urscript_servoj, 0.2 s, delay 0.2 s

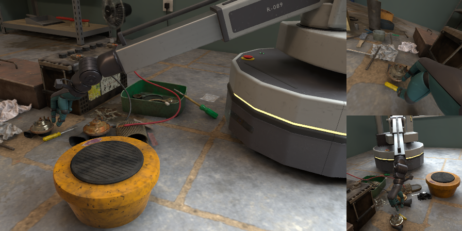R joints 15 69 287 -28 -34 73, 868 -243 62, 31 16 -94, 46 -89 0, 5, tips 15 30 122, 15 65 123, 6 36 87, -9 31 78, -18 33 70. Torso joints 16. Camera 793 685 517, -31 -84 -45, -94 34 3
servoj([0.2571, 1.2097, 0.287, -0.4918, -0.5864, 1.2802])
rq_move(240)
set_thumb([0.015, 0.030, 0.122])
set_index([0.015, 0.065, 0.123])
set_middle([0.006, 0.036, 0.087])
set_ring([-0.009, 0.031, 0.078])
set_little([-0.018, 0.033, 0.070])
set_torso([0.016])

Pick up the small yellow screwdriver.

servoj([0.2575, 1.1958, 0.291, -0.5031, -0.5739, 1.2914])
rq_move(239)
set_thumb([0.014, 0.030, 0.122])
set_middle([0.007, 0.036, 0.087])
set_ring([-0.009, 0.031, 0.077])
set_little([-0.017, 0.032, 0.070])
